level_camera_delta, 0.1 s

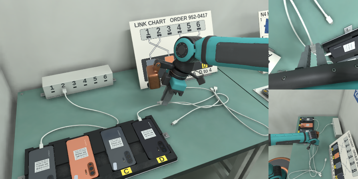R 117 545 627, -29 96 -2, 7 0 -100, 15. Camera 1433, 0 62 79, 100 0 0

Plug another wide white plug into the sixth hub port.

R464493514501549501485
